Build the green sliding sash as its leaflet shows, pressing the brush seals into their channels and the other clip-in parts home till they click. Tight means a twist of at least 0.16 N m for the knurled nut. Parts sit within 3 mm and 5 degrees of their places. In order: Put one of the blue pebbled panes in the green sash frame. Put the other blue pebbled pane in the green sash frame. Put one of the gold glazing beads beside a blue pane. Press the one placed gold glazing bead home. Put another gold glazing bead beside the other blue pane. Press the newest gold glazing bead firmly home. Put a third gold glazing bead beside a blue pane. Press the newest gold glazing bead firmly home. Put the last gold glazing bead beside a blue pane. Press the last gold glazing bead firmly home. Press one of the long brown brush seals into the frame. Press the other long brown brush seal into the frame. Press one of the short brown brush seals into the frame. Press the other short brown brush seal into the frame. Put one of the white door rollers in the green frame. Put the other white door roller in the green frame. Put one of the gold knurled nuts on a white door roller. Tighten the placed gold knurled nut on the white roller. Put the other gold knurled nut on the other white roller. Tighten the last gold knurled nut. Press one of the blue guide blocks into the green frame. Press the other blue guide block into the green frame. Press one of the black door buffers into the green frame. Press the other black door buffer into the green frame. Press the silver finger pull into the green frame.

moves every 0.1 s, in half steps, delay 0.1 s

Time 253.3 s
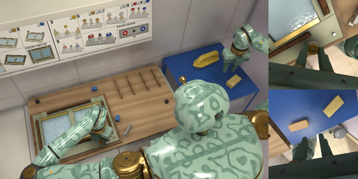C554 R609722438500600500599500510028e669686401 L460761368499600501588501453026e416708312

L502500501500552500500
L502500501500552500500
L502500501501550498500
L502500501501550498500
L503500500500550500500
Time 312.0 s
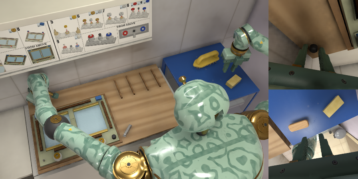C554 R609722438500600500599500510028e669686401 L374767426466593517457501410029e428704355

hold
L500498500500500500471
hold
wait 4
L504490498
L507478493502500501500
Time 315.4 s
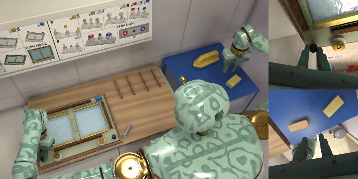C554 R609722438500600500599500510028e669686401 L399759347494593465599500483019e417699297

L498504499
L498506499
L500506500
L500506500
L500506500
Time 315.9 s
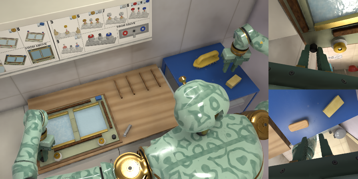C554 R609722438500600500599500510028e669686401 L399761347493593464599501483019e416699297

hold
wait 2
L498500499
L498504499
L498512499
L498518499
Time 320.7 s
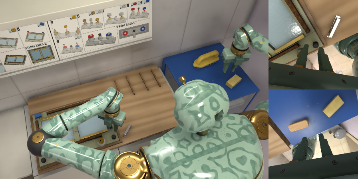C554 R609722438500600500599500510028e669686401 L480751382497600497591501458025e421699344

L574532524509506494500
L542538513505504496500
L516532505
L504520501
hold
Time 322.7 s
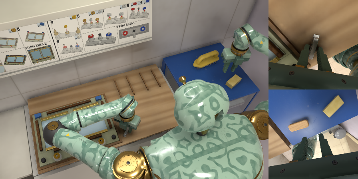C554 R609722438500600500599500510028e669686401 L490766385500600501590501456011e426708352

hold
hold
L500490500
L500478500
L501460498
L498448499
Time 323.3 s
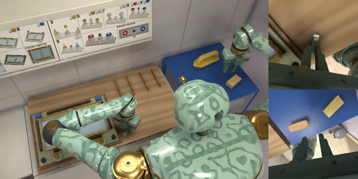C554 R609722438500600500599500510028e669686401 L490762385500600502590501456011e426706352

L479444502498494499500
L455448504497484498500
L421466507495470496500
L391484510495460496500
L375496513495454496500
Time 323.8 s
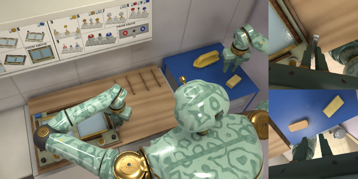C554 R609722438500600500599500510028e669687401 L475751387503600499597497474011e419700339

L370498512495454496500
L370500512495454496500
L370500512496454495500
L372502513498454496500
L376506514498454496500
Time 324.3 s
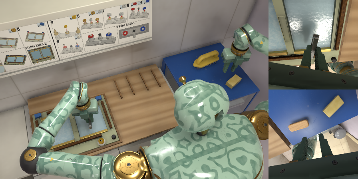C554 R609722438500600500599500510028e669687401 L440751390510599498598491516011e415700322

L404522509498464496500
L439538505498476499500
L472538502
L493528500502496501500
L503514500
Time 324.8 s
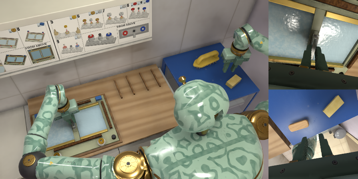C554 R609722438500600500599500510028e669686401 L426758391512599499593489535011e415702319

L503504500
hold
L500500500
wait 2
L500504500
L500508500
L501508498
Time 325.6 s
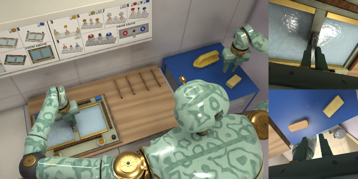C554 R609722438500600500599500510028e669686401 L426759391512599499593489535011e415703319

L501506498
L497504500500500503500
L493502503500500507500
L496504502503502517500
L500504500505502524500
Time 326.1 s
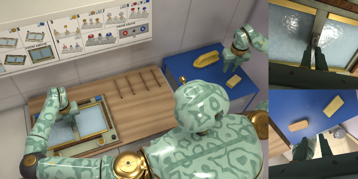C554 R609722438500600500599500510028e669686401 L425761391509600499593492535011e415703320

L500502500
L499500502503500507500
hold
hold
L499508502
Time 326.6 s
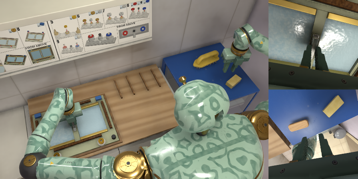C554 R609722438500600500599500510028e669686401 L426761391499600501594500534011e415703319

L499516502
L497524500500500500500
L497530500
L497532500
L497530500
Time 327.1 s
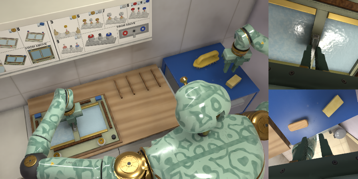C554 R610722437500600500599500510028e669686401 L426762391499600502594500534011e415703319

L497516500
L497502500
L497500500
L499498502
hold
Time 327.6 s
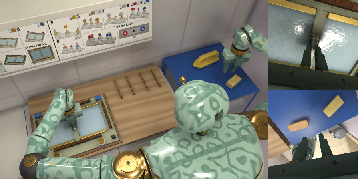C554 R609722438500600500599500510028e669687401 L426762391499600502594500534011e415703319

hold
L499498502500500500529
hold
hold
hold
hold
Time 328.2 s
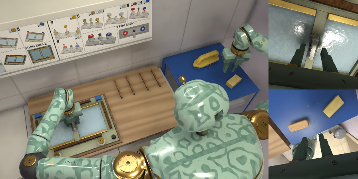C554 R609722438500600500599500510028e669686401 L425762391499600502594500534040e415703319

L501492498
L501480498
L500466497
L502454494
L505450484
L510450470
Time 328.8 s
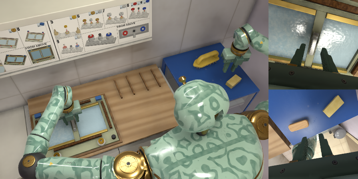C554 R609722438500600500599500510028e669686401 L426754390499600502594500534040e415700318

L517454453
L522456439498500499500
L524460433
L525462434
L522470446
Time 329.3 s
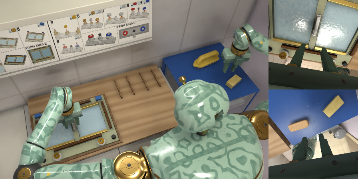C554 R609722438500600500599500510028e669686401 L431743377499600502594500534040e415697305

L514480463
L506490482
L502496494
hold
hold
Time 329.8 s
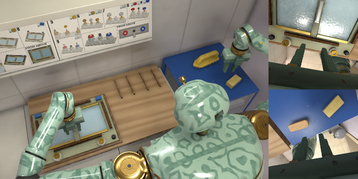C554 R609722438500600500599500510028e669686401 L433739370500600501594500534040e416697301

hold
hold
hold
hold
hold
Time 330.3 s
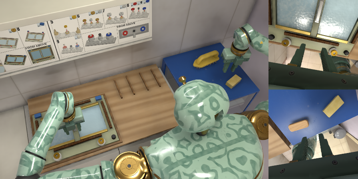C554 R609722438500600500599500510028e669686401 L433739370500600501594500534040e416697301

hold
hold
hold
hold
hold
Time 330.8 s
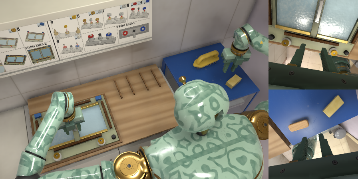C554 R609722438500600500599500510028e669686401 L433739370500600501594500534040e416697301

done
